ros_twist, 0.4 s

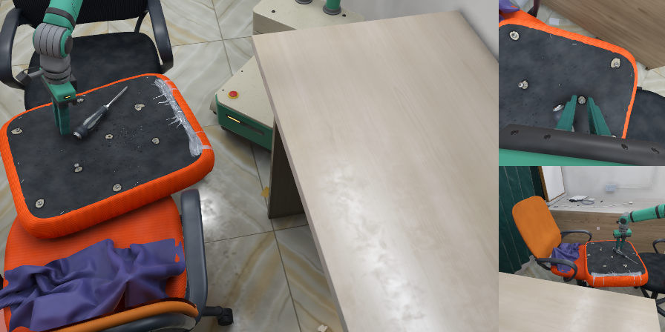R 796 -163 663, 19 -8 -98, -38 -93 0, 26. Camera 1284 775 1684, -51 -33 -79, -55 83 1

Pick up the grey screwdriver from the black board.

twist: {linear: {x: -0.002, y: 0.004, z: 0.053}, angular: {x: 0.01, y: 0.04, z: 0.07}}
gripper: {position: 0.030}
